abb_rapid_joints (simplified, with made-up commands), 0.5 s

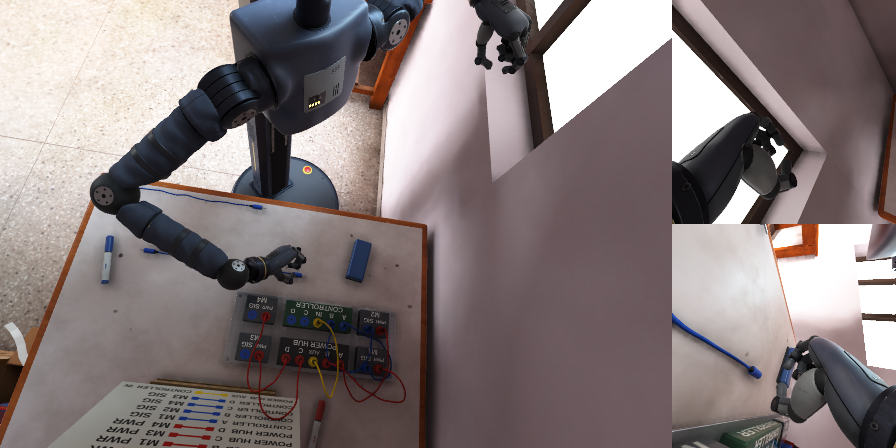R joints -14 65 -8 112 115 -53 -137, 403 -265 56, 63 35 -69, -49 87 0, 12, tips 18 28 107, 17 66 108, 7 43 74, -10 40 66, -21 39 60. L joints 13 124 44 136 93 -66 72, 386 212 537, 50 0 -87, -87 0 -50, 12, tips 17 -28 106, 17 -66 108, 6 -43 74, -10 -40 66, -21 -39 60. Torso joints 720. Base. Camera 552 -450 1044, -19 34 -92, 62 77 16
T_ROB_R: MoveAbsJ [-14.1,65.4,-7.9,111.6,114.8,-52.6,-137.4], v10, fine, tool0;
T_ROB_R: g_MoveTo 11.7;
T_ROB_R: Set_thumb [17.5,27.9,106.7];
T_ROB_R: Set_index [17.4,66.1,108.2];
T_ROB_R: Set_middle [6.6,43.0,74.2];
T_ROB_R: Set_ring [-9.5,40.2,65.7];
T_ROB_R: Set_little [-21.3,39.0,59.7];
T_ROB_L: MoveAbsJ [12.6,124.1,43.9,136.3,92.9,-65.9,72.0], v10, fine, tool0;
T_ROB_L: g_MoveTo 12.0;
T_ROB_L: Set_thumb [17.1,-27.8,106.0];
T_ROB_L: Set_index [17.3,-66.3,108.1];
T_ROB_L: Set_middle [6.1,-43.4,74.5];
T_ROB_L: Set_ring [-10.0,-40.3,66.2];
T_ROB_L: Set_little [-21.5,-39.2,59.6];
Set_torso [720.1];
Set_base [0.0,0.0,0.0];

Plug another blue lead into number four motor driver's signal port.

T_ROB_R: MoveAbsJ [-12.3,63.0,-10.2,108.9,113.5,-53.8,-139.0], v30, fine, tool0;
T_ROB_R: g_MoveTo 11.8;
T_ROB_R: Set_thumb [17.9,27.7,106.7];
T_ROB_R: Set_index [17.4,66.6,108.2];
T_ROB_R: Set_middle [6.6,43.1,74.0];
T_ROB_R: Set_ring [-9.6,40.2,65.5];
T_ROB_R: Set_little [-21.0,39.1,59.2];
T_ROB_L: MoveAbsJ [12.6,124.2,43.9,136.3,92.8,-65.8,72.0], v10, fine, tool0;
T_ROB_L: g_MoveTo 12.2;
T_ROB_L: Set_thumb [17.1,-27.7,106.1];
T_ROB_L: Set_index [17.0,-66.3,108.1];
T_ROB_L: Set_middle [6.0,-43.1,74.4];
T_ROB_L: Set_ring [-10.1,-40.2,66.6];
T_ROB_L: Set_little [-21.0,-39.0,60.3];
Set_base [-0.1,0.0,0.0];
